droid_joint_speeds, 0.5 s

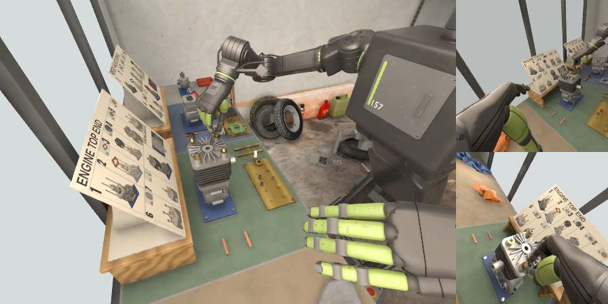R joints 58 50 -41 112 65 -81 18, 502 -193 265, 5 2 -100, 86 50 5, 1, tips 16 35 124, 16 57 125, 7 45 62, -10 43 56, -22 42 51. L joints 81 87 -65 123 112 -47 15, 410 231 358, 4 -51 -86, -88 38 -27, 96, tips 8 30 114, 22 -117 119, 4 -118 124, -14 -119 117, -38 -123 85. Torso joints 460. Base. Camera 610 320 623, -20 -73 -65, -95 30 -4

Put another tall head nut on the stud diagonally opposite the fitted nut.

[0.00, 0.00, 0.00, 0.00, 0.00, 0.00, 0.00, 0.92, -0.004, -0.040, 0.011, -0.005, 0.037, 0.012, 0.000, 0.000, 0.000, 0.000, 0.000, 0.000, 0.000, 0.000, 0.000, 0.00, 0.00, 0.00, 0.00, 0.00, 0.00, 0.00, 0.00, 0.000, 0.000, 0.000, 0.000, 0.000, 0.000, 0.000, 0.000, 0.000, 0.000, 0.000, 0.000, 0.000, 0.000, 0.000, 0.000, 0.000, 0.000, 0.000]
